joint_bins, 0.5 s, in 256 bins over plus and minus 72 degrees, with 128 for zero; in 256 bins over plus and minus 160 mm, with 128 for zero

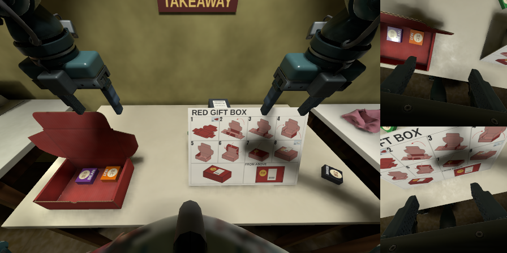R joints 137 56 -108 121 -69 90 -118, 383 -220 350, 22 0 -98, -1 -100 0, 79. L joints 116 56 -83 120 -74 101 -114, 383 213 352, 21 -1 -98, 0 -100 1, 80. Torso joints 403. Base. Head 0 42. Camera 113 0 538, 74 0 -67, 0 -100 0

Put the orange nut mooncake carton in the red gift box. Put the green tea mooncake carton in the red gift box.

128 128 128 128 128 128 128 184 128 129 128 128 128 128 128 186 128 156 63 128 128 128
